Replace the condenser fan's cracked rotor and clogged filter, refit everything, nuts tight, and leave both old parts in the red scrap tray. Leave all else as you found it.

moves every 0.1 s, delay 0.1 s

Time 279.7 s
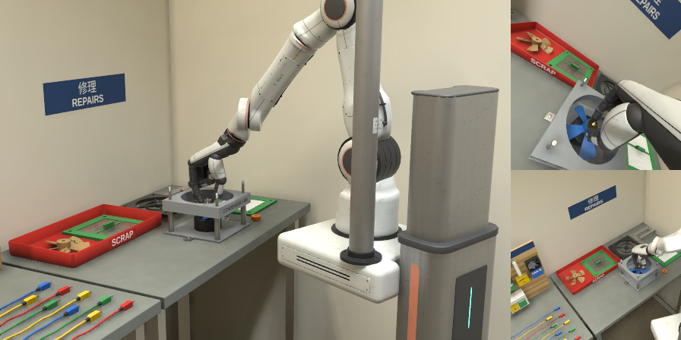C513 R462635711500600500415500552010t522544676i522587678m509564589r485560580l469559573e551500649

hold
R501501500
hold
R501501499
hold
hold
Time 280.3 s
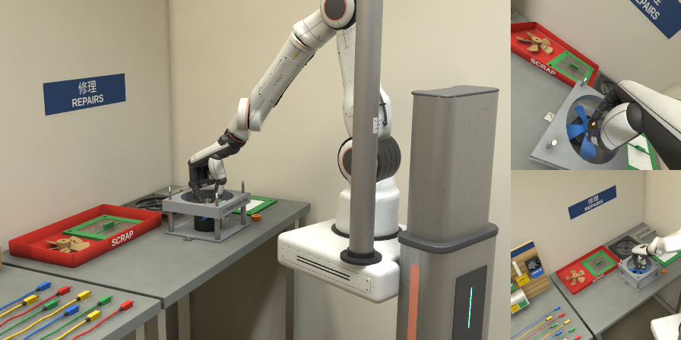C513 R462635711500600500415500552010t521544676i522587678m509564589r485560580l469559573e551500649

R501500500t500508498i501492498r500501499l500500499
R501499500t500503499i500497499r500500499l500500499
Rt500499500i500501500r500499500l500500501
Rt500499500i500501500r500500501l500500501
Rt500498500i500502500
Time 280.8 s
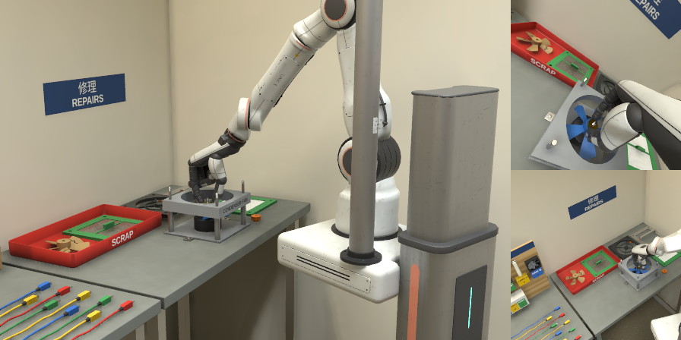C513 R462635711500600500415500552012t521543676i522588678m509564589r485560579l468559572e551500648

R501499500t500498500i500502500
R501498500t501494500i500507500m500499502r500499502l501499501
R500495500t500489500i499513500m500501505l501500504
R500487499t500491500i499510500m500500507r500497509l502498506
R501478499m500500508l501499504
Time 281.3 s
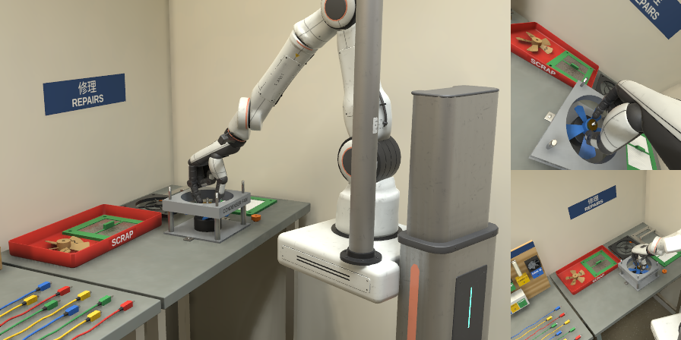C513 R462634711500600500415500552026t521534676i521599678m509564593r486559583l468558576e552500647

R503469501500499500500i500501500m499499508r500499505l502497505
R506463503t500499501m500499504r500500503l501498504
R516465508500499499500m500500503r500500503l501498504
R528475514500498499500m500500503r500500503l500500503
R537485520r500500503
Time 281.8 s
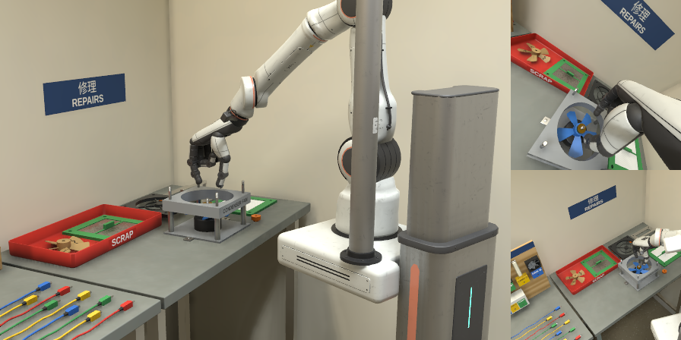C513 R467617713500600500414500551031t521531677i521602678m509563601r486557592l470555583e562499639

R543492524500498500500m500500502
R542504524m500499502
R537517521500498499500
R530532517
R525542514500498499500
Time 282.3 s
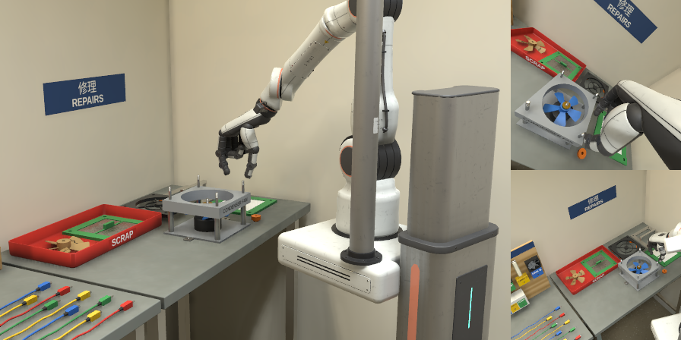C513 R485617724499600500412499548030t521531677i521602678m509562605r486557594l469555584e564499638

R521548512500498499500
R519549510500498499500
R515540508
R511530505501499500500
R507518502
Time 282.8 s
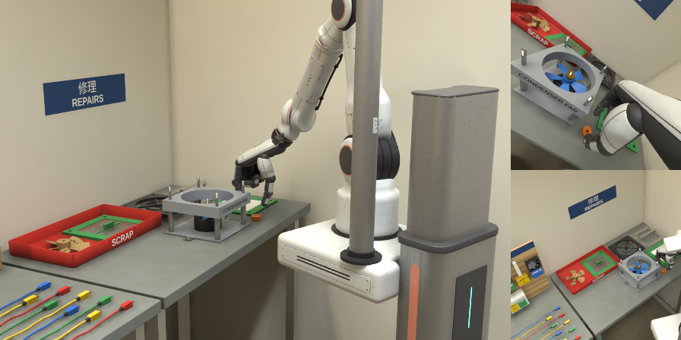C513 R496641731500600499411500545030t521531677i521602678m509562605r486557594l469555584e556501656

R503507501
hold
hold
R500504499t500502500
R500509499t500506500i500496500
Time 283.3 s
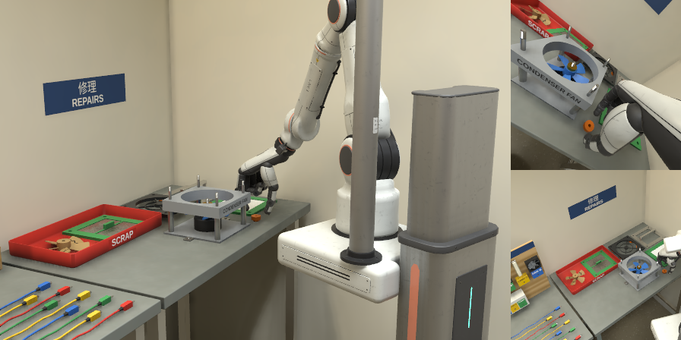C513 R498646732500600500410500544030t521531677i521602678m509562605r486557594l469555584e555502661

R500511500
R501509500t500505500i500496500
R501506500t500505500i500496500
R500503500t500504500i500496500
Rt500504500i500496500
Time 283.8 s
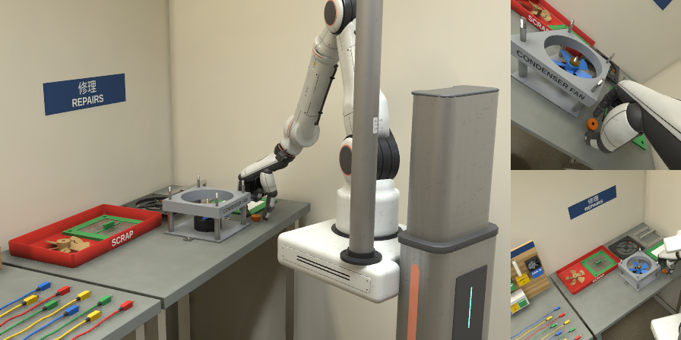C513 R498651732500600500410500544020t521539677i522598678m509562605r486557594l469555584e553504664

Rt500505500i500496500
R501499499i500496500
Rt500504500i500495500
Rt500505500i500495500
Rt500505500i500495500
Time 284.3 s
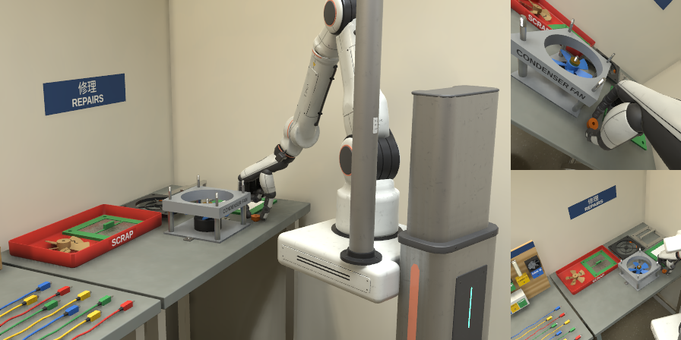C513 R497651731500600500410500544012t521544677i522593678m509562605r486557594l469555584e553504664

Rt500504499i500496499r500500499l501500500
Rt501510497i501489497m500500496r500501496l501501497
Rt502517494i503483494r500500496l501501496
Rt502518494i503483494m500500495r500500496
R500494500t502520494i503481494m500500495r500500496l501501496
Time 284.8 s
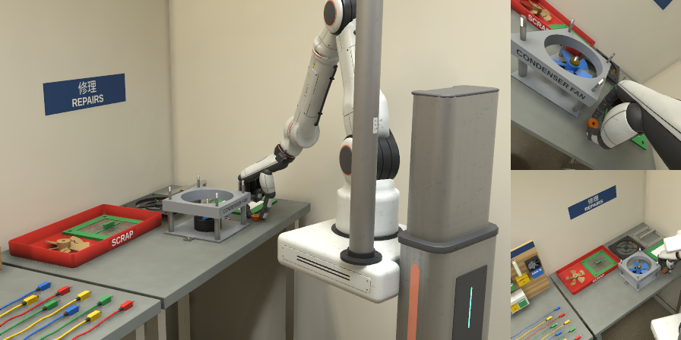C513 R497651731500600500410500544008t521546677i522590678m509562602r486557590l470556581e553504664

R500487499500499500500i502482495r500500496
R500477499500497500500m500500496r500501496l501501497
R499468498500496500500m500500496r500501496l500501497
R495458496500495500500
R491452494500495500500t503519494m500500496r500501496l500501497
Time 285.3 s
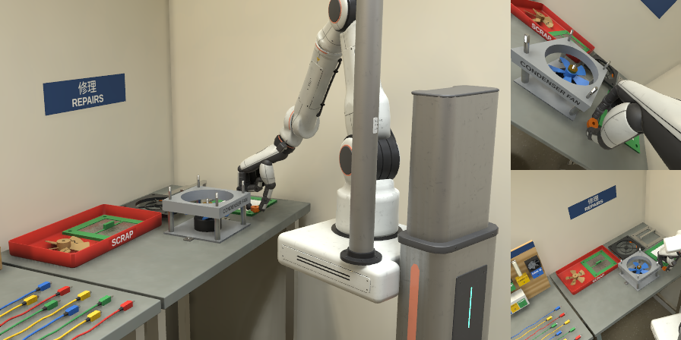C513 R497640731500600500408500540008t521547676i522590678m509562595r486558584l470558576e558501654

R488450493500495500500m500500496r499501496l500501497
R486452491499494500500
R483460490499494500500m500501497r499502498
R479470488499495500500
R471483483499496500500
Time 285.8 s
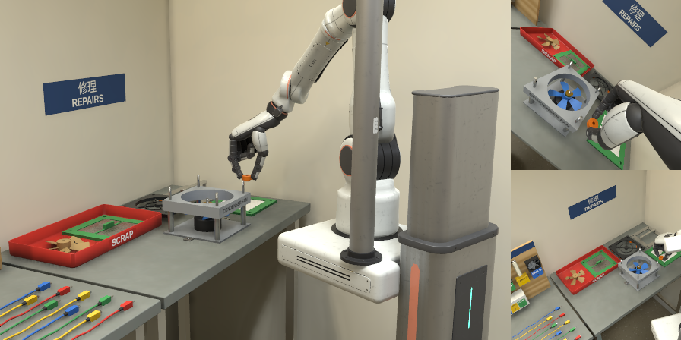C513 R489616726500600501405499531008t521547676i522590678m509563590r486560580l469559573e563499641

R463494478499495500500
R459502476499494500500
R458506476500494501500
R465512479500495501500
R474518484500496501500
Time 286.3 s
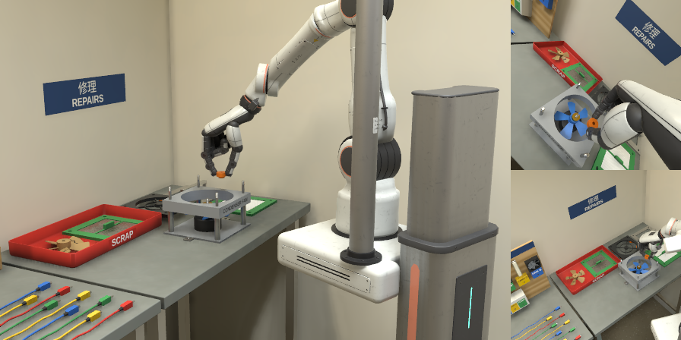C513 R469615715501600501402501521008t521547676i522590678m509563589r485560580l469559573e558499644

R485523491500497502500
R495523497500497502500
R500518500
R501512500499499501500
hold
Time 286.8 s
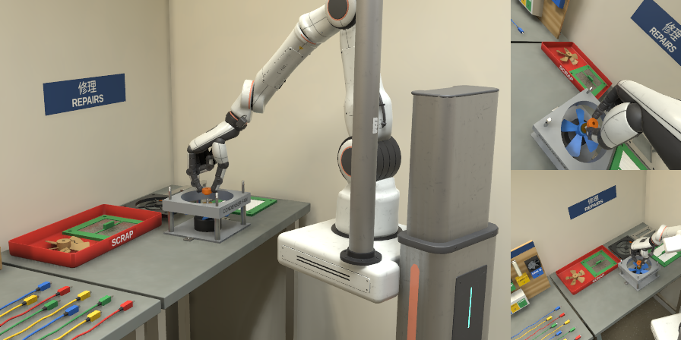C513 R463626711501600501401501516008t521547676i522590678m509563589r485560580l469559573e553500649

R501501500500500501500
hold
hold
hold
R501500500
hold
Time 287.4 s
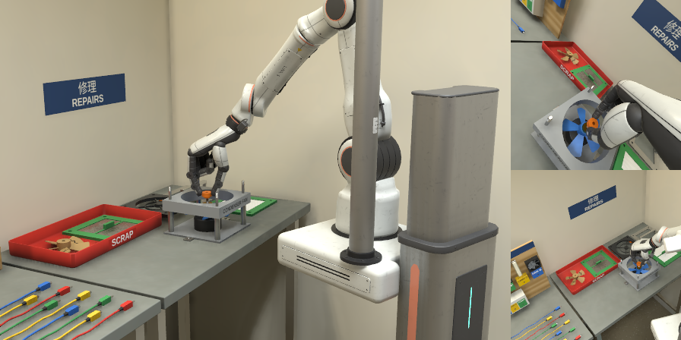C513 R463627711500600500401500516008t521547676i522590678m509563589r485560580l469559573e552500650

R501501500
R501503500
R501505500
R501505500
R501505500
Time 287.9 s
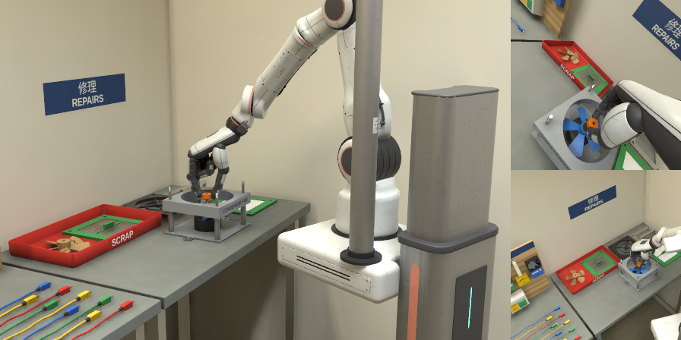C513 R463629711500600500401500516008t521547676i522590678m509563589r485560580l469559573e552501651

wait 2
R501501500
hold
Rt502514496i502486496m500501500
R501500500t501505499i501495499
R501499500t500499500i500501500m500499500
Rt500499500i500501500m500499500
Rt500498500i500502500
R501499500t500498500i500502500
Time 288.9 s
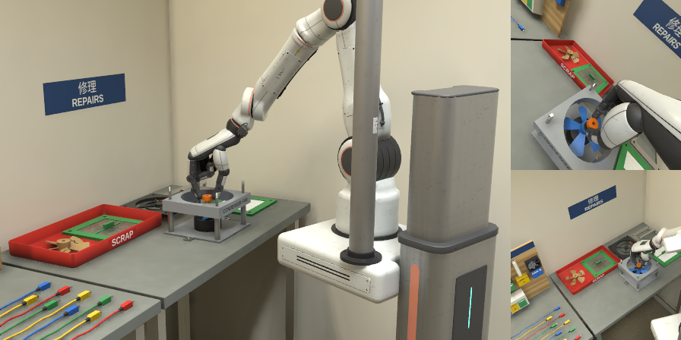C513 R463630711500600500401500516012t521545677i522592678m510563589r485560580l469559573e551501651

R500498500t500493500i500505500m500500503r500499502l500499502
R500495499500500497500t500487500i499510500m500499508r501496504l500500504
R500492498499500494500t500484500i499515500m499501510r500498508l500499505
R502491499499500493500t500482500i499517500m499500509r500499506l500499505
R506493499499500493500t500482500i500517500m500500508r500500504l501497507
R508495498499500493500t500482500i500517500m500499506r500500503l501498504
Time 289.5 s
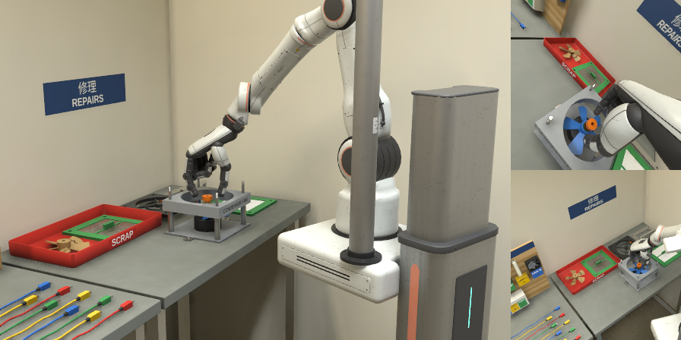C513 R464627711508600499402508516041t521524677i521611678m509563600r486557588l468558579e551501650

R508496498499500494500t500484500i500514500r500500503l501498504
R508497499499500496500i500508500r500500503l501500502
R509498499m500500501r500500503l501500502
R509498499r500500503
R509499498
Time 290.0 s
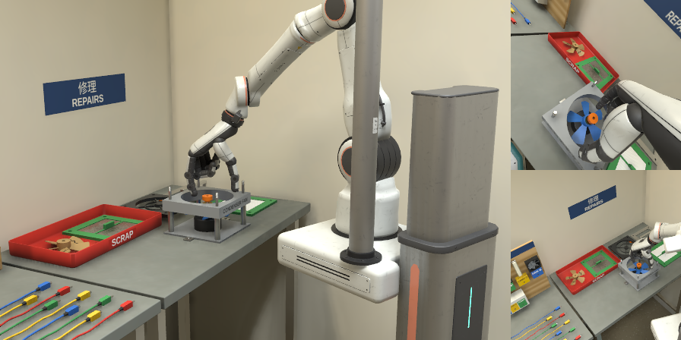C513 R468626710515599498402516516067t521506677i521627678m509562605r486557592l470556584e552500649

R507501498
R505503499
R506504499
R508503499
R511501505
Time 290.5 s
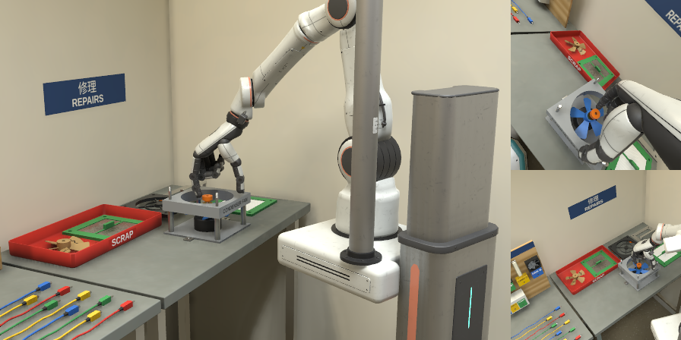C513 R472627709515599497402516516069t521505677i521629678m509562605r486557594l470556584e554500648

R513501511i500497500
R517501511i500494500
R520501504500500499500i500491501
R521500494i501489501
R518500486i502489501
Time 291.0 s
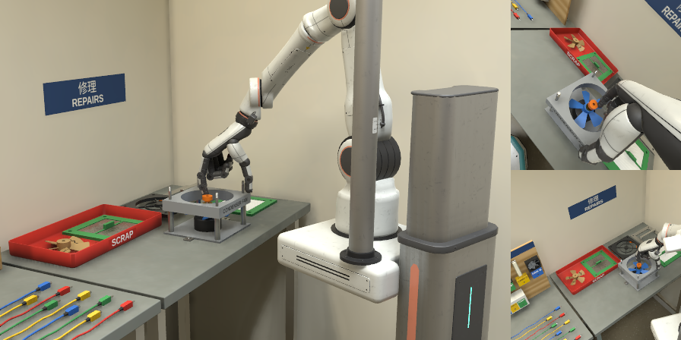C513 R479627713515599498402515516070t521505677i519632677m509562605r486557594l470556584e557500647

R509501480i503491501
R499501478i503497501
R490500483i501503500
R485499489i499505500
R482499498
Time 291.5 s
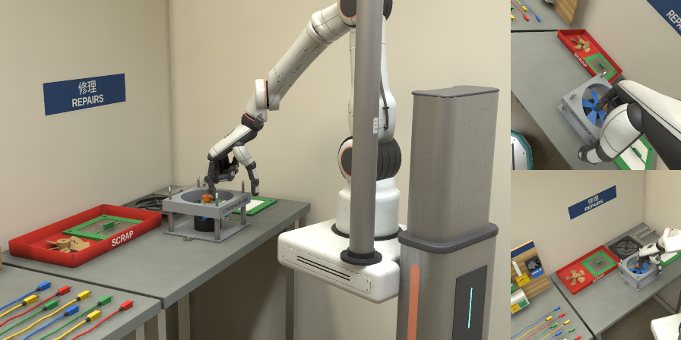C513 R480627705516599498402516516065t521505677i522622679m509562605r486557594l470556584e560499642

R483499506i499504500
R488500514
R494499519i498506499
R502499522
R510499519
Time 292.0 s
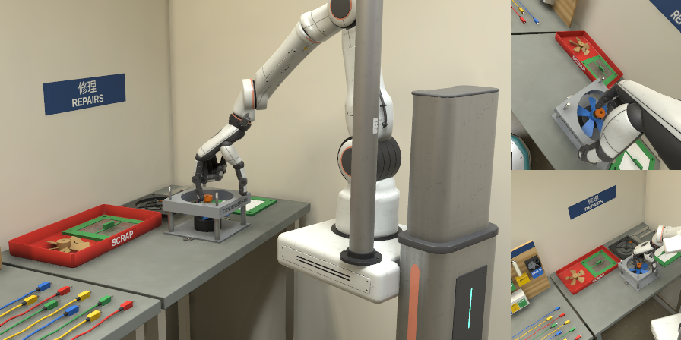C513 R473627709516599498402516514070t521505677i523632678m509562605r486557594l470556584e554500649

R518500512i498495500
R522500505i499493501
R521500495i500490501
R518500487i502489501
R511500489i503491501
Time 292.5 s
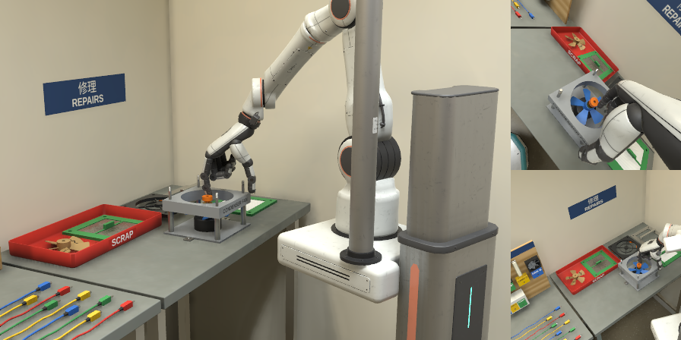C513 R481627712515599498402515516069t521505677i518629677m509562605r486557594l470556584e558499646

R505500495i503496501
Ri501501500
Ri500504500
Ri500504500
hold
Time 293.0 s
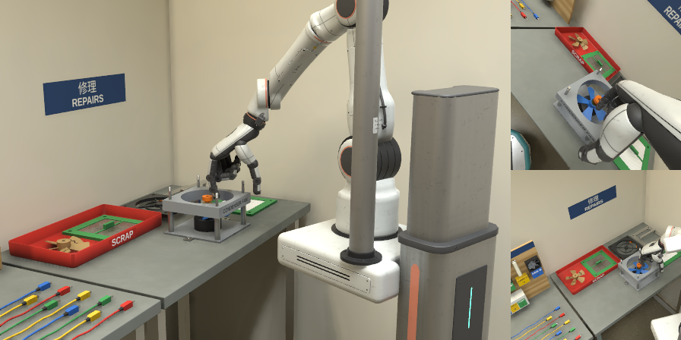C513 R483628710516599498402516516066t521505677i521625678m509562605r486557594l470556584e558499645

R500499494
R498500486
R493500482
R486499485i501503500
R482499493i501504499
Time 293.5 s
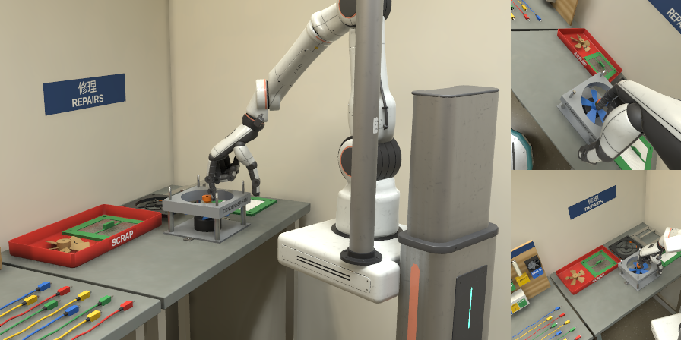C513 R481628705516599498403516516066t521505677i521624678m509562605r486557594l470556584e559499643

R482499503i500505499
R486500511
R491499516
R498499520i498504500
R506499521i497500500
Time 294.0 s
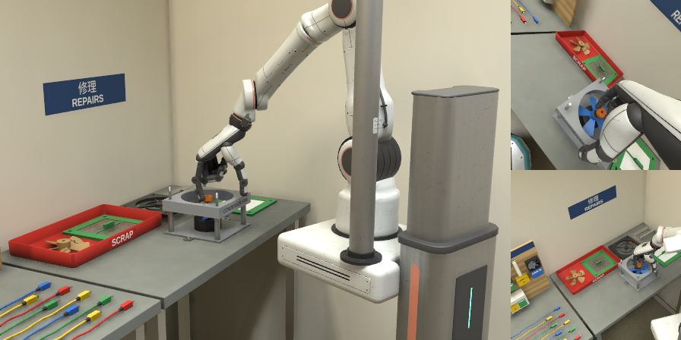C513 R473628706516599497402517515069t521505677i524629678m509562605r486557594l470556584e555500647

R514500516
R520500509i498493501
R522500500i499491501
R521500490i501489501
R514500482i502490501
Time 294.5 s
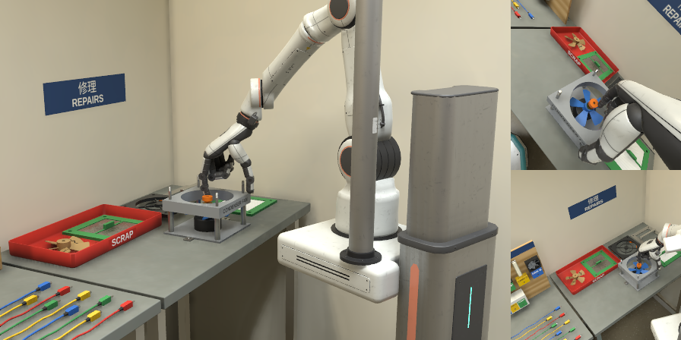C513 R480628713515599498402515516070t521505677i518631677m509562605r486557594l470556584e557499646

R505500478i503494501
R495500479i503499501
R488500486i501503500
R483500494
R482500502i500504500
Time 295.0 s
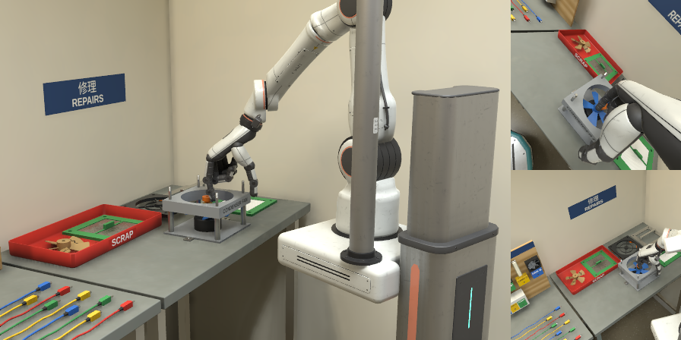C513 R479628704516599498403516516066t521505677i522623679m509562605r486557594l470556584e558499643

R485499510
R491499517i499506499
R498499521i498506499
R507499522
R515499516i497498500
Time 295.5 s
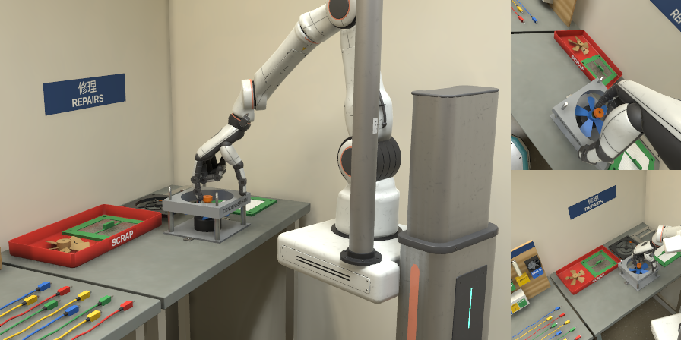C513 R473628710516599497402516514070t521505677i523633678m509562605r486557594l470556584e553500649

R520500509i497494500
R521500499i499491501
R520500490i501490501
R515500483i503490501
R506501478i504493501
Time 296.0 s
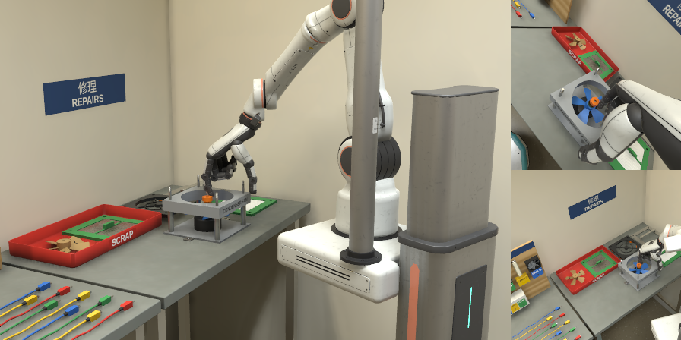C513 R482628712515599498403515516068t521505677i517628677m509562605r486557594l470556584e558499645

R495501478
R487499485i501501500
R483499493i500503500
R482500502i500505500
R485500511
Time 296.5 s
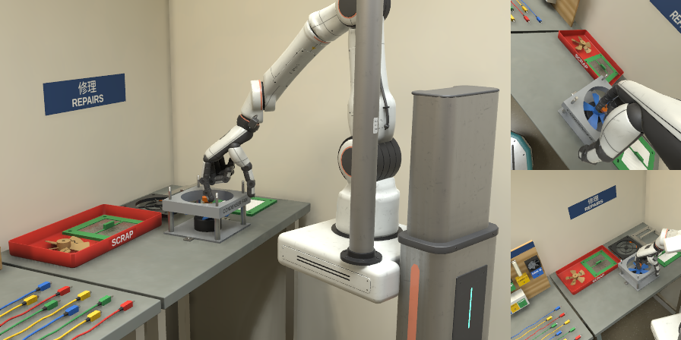C513 R478628703516599498403516516065t521505677i522623678m509562605r486557594l470556584e558499643

R491499517i499507500
R496499517i498506499
Ri497502499
hold
Ri497497500
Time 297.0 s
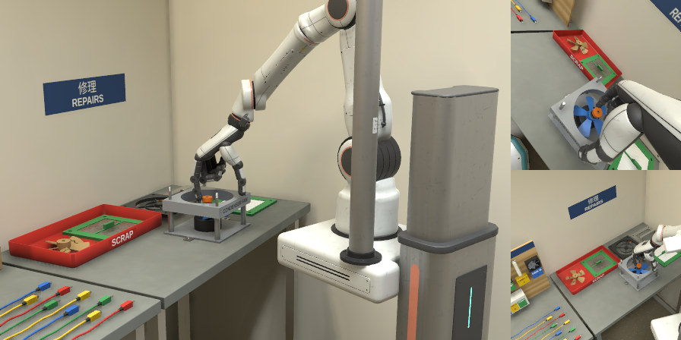C513 R472628709516599497402516515070t521505677i522632677m509562605r486557594l470556584e553500649

Ri498496501
R504499505i498495501
R509499512i499494501
R515499514i500493500
R520500509i500491500
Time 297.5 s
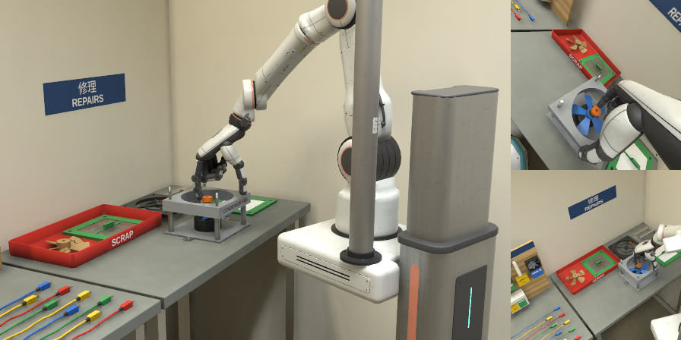C513 R474628712516599498402516515071t521505677i519633678m509562605r486557594l470556584e554500649

R522500499i501490501
R520500490i502491501
R514500483i503493501
R505500479i503497500
R496500480i501502500
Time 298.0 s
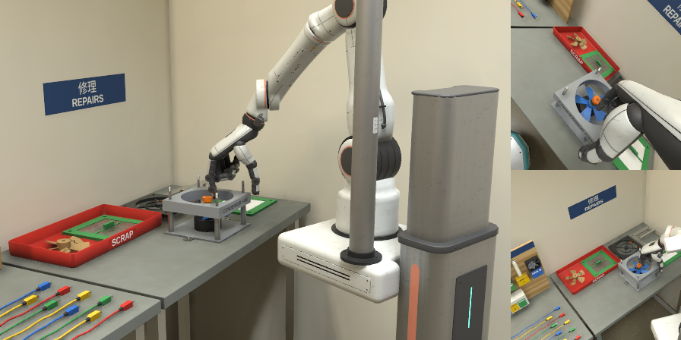C513 R482628709515599498402515516065t521505677i521622678m509562605r486557594l470556584e559499644

R488500486i500505500
R483500494
R481499503
R485499510i499503500
R490499517i498506499
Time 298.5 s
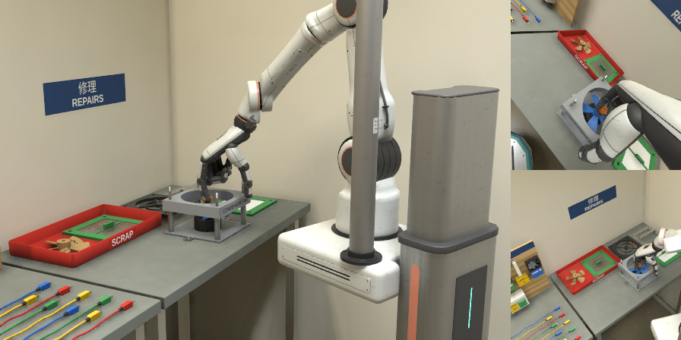C513 R475628704516599498403517515065t521506677i523623679m509562605r486557594l470556584e556500646

R498499521
R507499522i496502499
R515499516
R520500509i498494501
R522500500i500492501
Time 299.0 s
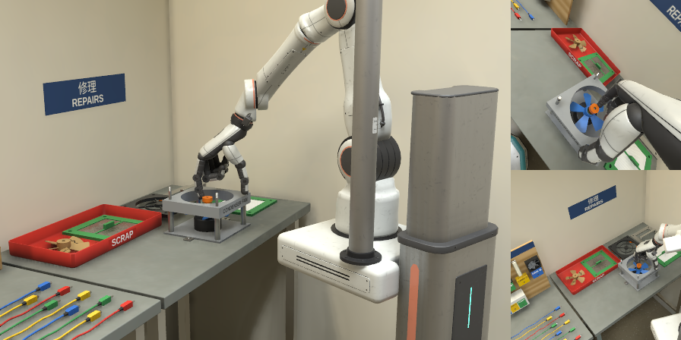C513 R475628713516599497402516515071t521506677i520634677m509562605r486557594l470556584e554500650

R520500490i501491501
R514500483i503491501
R505500478i503494501
R495500479i504498501
R487500485i501502500
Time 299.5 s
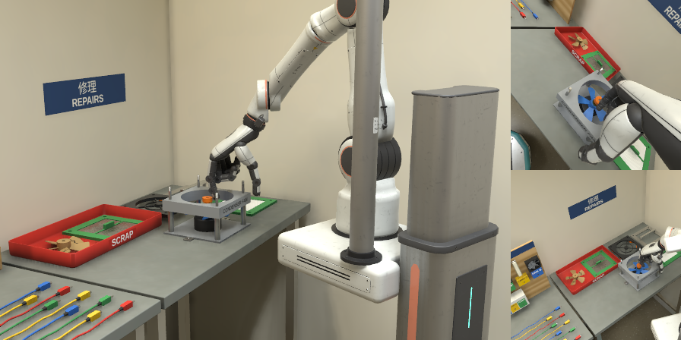C513 R482628706515599498403516516066t521505677i521623678m509562605r486557594l470556584e559499643

R488500490i500503500
R494499491i499505500
R493498495i500502500
R483499502
R478500513
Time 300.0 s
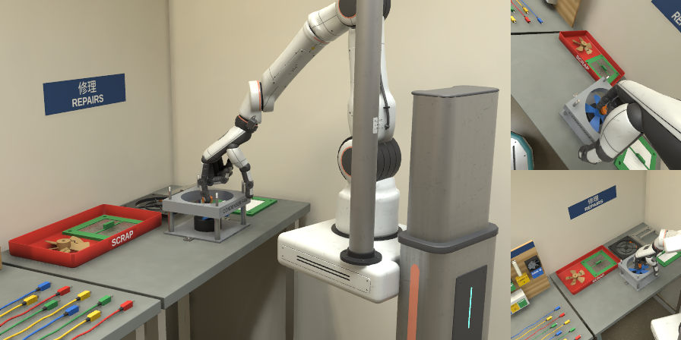C513 R476628702516599498403516516067t521505677i521627678m509562605r486557594l470556584e557499644

R484499523
R492499522
R498499512
hold
hold
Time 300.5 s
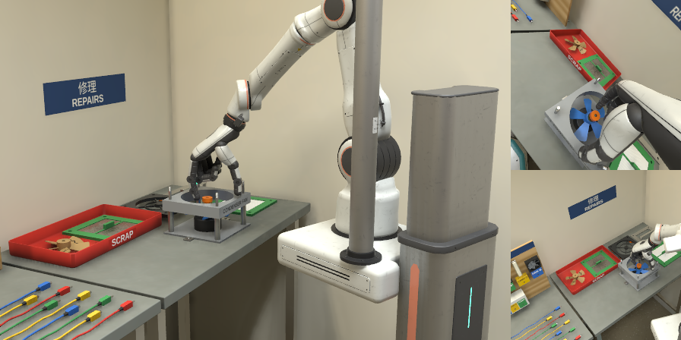C513 R469628710516599497403516515067t521505677i521627678m509562605r486557594l470556584e551501650

hold
R499496500t500504500i500496500
R497493501
R494493501t500504500i500496500
R492496501500500501500t500504500i500496500
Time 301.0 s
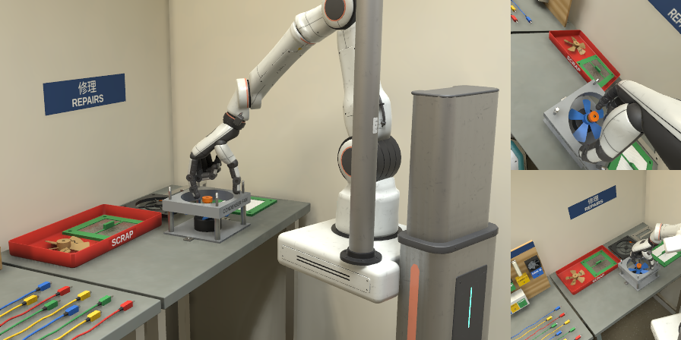C513 R468627710516599498402516516063t521509677i521623678m509562605r486557594l470556584e552501650

R490499501500500503500i500496500
R489501502501500506500t500504500i500496500
R494507501502500508500t500504500i500496500
R500512499502500510500t500504500i500496500
R503511499501500508500t500504500i500495500
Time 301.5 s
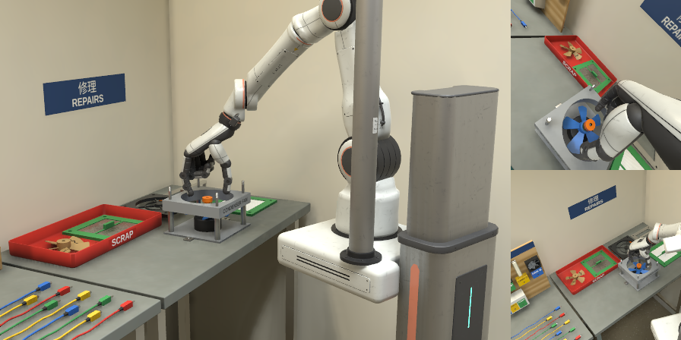C513 R463628711507600499401507515054t521514677i522617678m509562605r486557594l470556584e551501651

R503507500501500505500t500504500i500496500
R502505500501500503500t500504500i500495500
R502503500500498501500t500504500i500495500
R501500500500488500500t500504500i500495500
R501499500500478500500t500504500i500495500
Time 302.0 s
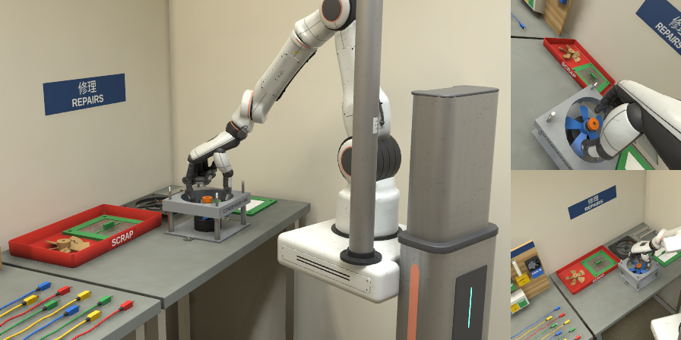C513 R463632711500600500401500514046t521519677i522611678m509562605r486557594l470556584e550501652

R501500500500483500500t500504500i500494500
Rt500504500i500494500
Rt500505500i500494500
Rt500505500i500494500
R501499500t500505500i500494500
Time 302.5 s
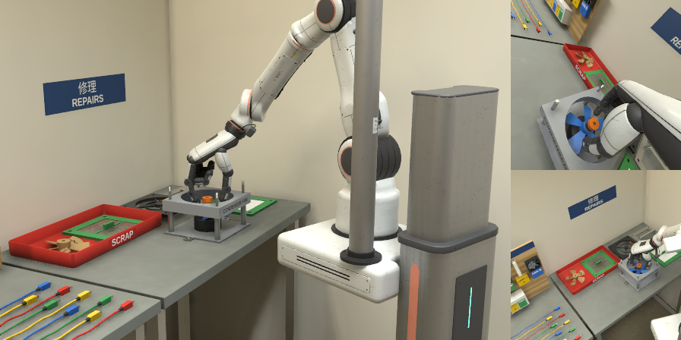C513 R463632711500600501400500493036t521525677i522603678m509562605r486557594l470556584e548502656

Rt500505500i499494500
Rt500505500i499494500
Rt500505500i500494500
Rt500505500i500493500
Rt500505500i500493500
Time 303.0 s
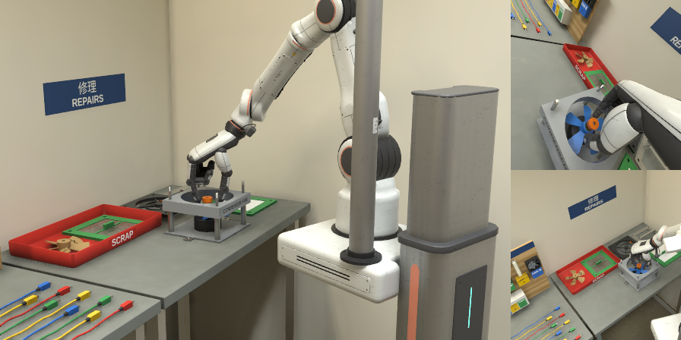C513 R463632711500600501400500493023t521533677i522593679m509562605r486557594l470556584e548503657

Rt500506500i500498500
Rt500506500i500499499
Rt500506500i500499499
Rt500506500
Rt500505500
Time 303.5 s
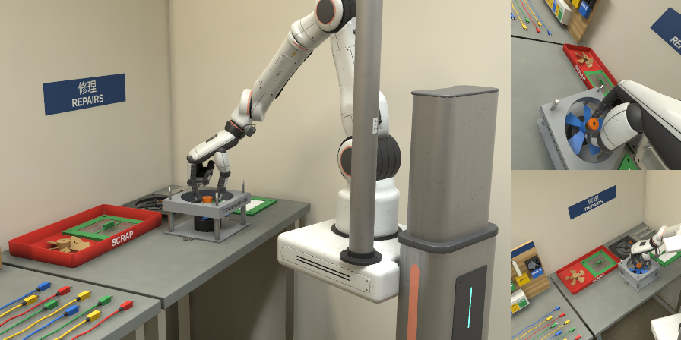C513 R463632711500600501400500493013t522542677i521592679m509562606r486557594l470556584e548503657

Rt500501499i500497499
Rt501512496i502485496m500500498r500500498l500500499
Rt502525492i504473491m500499495r500500496l500500496
Rt503534487i506464486r500500496l501500496
Rm500500495r500500496l501501496
Rm500500495r500500496l501501496
